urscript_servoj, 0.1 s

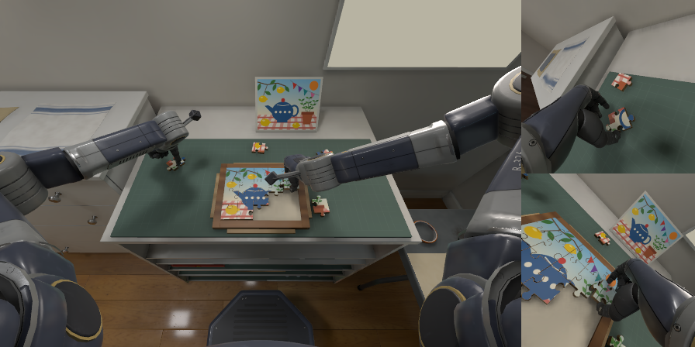R joints 29 101 -127 109 37 -47 102, 478 -94 51, 3 0 -100, 98 18 3, 28, tips 15 17 124, 15 75 125, 6 44 68, -10 41 61, -22 40 55. L joints 43 79 -102 80 42 -83 102, 579 312 49, 1 2 -100, -57 -82 -2, 32, tips 15 -14 124, 15 -79 125, 6 -43 74, -10 -40 66, -21 -40 59. Torso joints 614. Base. Head 0 54. Camera 108 0 606, 59 0 -81, 0 -100 0
servoj([0.4992, 1.7585, -2.2188, 1.9054, 0.6509, -0.8286, 1.7722]) # right
rq_move(181) # right
set_thumb([0.015, 0.017, 0.124]) # right
set_index([0.015, 0.075, 0.125]) # right
set_middle([0.006, 0.044, 0.068]) # right
set_ring([-0.010, 0.041, 0.061]) # right
set_little([-0.022, 0.040, 0.055]) # right
servoj([0.7448, 1.3777, -1.7771, 1.3996, 0.7348, -1.4420, 1.7847]) # left
rq_move(170) # left
set_thumb([0.015, -0.014, 0.124]) # left
set_index([0.015, -0.079, 0.125]) # left
set_middle([0.006, -0.043, 0.074]) # left
set_ring([-0.010, -0.040, 0.066]) # left
set_little([-0.021, -0.040, 0.059]) # left
set_torso([0.614])
set_base([0.000, 0.000, 0.0000])
set_head([-0.0015, 0.9425])

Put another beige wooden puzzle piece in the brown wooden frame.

servoj([0.4982, 1.7523, -2.2200, 1.9034, 0.6499, -0.8293, 1.7727]) # right
rq_move(222) # right
set_thumb([0.015, 0.022, 0.123]) # right
set_index([0.015, 0.071, 0.125]) # right
set_middle([0.006, 0.044, 0.069]) # right
set_little([-0.021, 0.040, 0.055]) # right
set_thumb([0.015, -0.015, 0.124]) # left
set_index([0.015, -0.080, 0.125]) # left
set_little([-0.021, -0.039, 0.059]) # left
